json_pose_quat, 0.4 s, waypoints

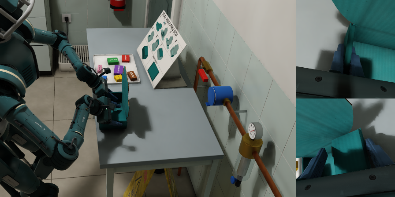R 495 -37 857, 72 32 -62, -2 -87 -48, 77. L 497 158 810, 71 -2 -71, -2 -100 0, 9. Base. Camera 331 -1325 1948, 18 78 -60, 98 -17 7
{"right": {"position": [0.495, -0.037, 0.857], "rotation": [0.226, -0.892, 0.107, -0.375], "gripper": 0.077}, "left": {"position": [0.497, 0.158, 0.810], "rotation": [0.005, 0.924, -0.008, 0.382], "gripper": 0.009}, "base": [0.000, 0.000, 0.000]}

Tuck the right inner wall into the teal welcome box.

{"right": {"position": [0.496, -0.026, 0.851], "rotation": [0.110, -0.916, 0.060, -0.381], "gripper": 0.056}, "left": {"position": [0.497, 0.157, 0.802], "rotation": [0.007, 0.925, -0.008, 0.380], "gripper": 0.000}}
